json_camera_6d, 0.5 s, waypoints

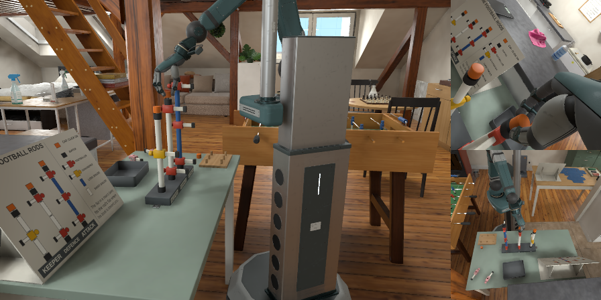R -207 -207 1197, 0 96 28, -97 7 -25, 15, tips 15 30 125, 22 61 126, 4 61 126. Base. Camera 504, 0 -96 -28
{"arm": {"position": [-0.207, -0.207, 1.197], "rotation": [0.258, 0.275, -0.926, -0.966, 0.072, -0.248], "gripper": 0.015, "thumb": [0.015, 0.030, 0.125], "index": [0.022, 0.061, 0.126], "middle": [0.004, 0.061, 0.126]}, "base": [0.000, 0.000, 0.000]}

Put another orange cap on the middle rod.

{"arm": {"position": [-0.207, -0.207, 1.197], "rotation": [0.258, 0.275, -0.926, -0.966, 0.072, -0.248], "gripper": 0.023, "thumb": [0.015, 0.025, 0.125], "index": [0.021, 0.066, 0.126], "middle": [0.004, 0.065, 0.126]}, "base": [0.000, 0.000, 0.000]}
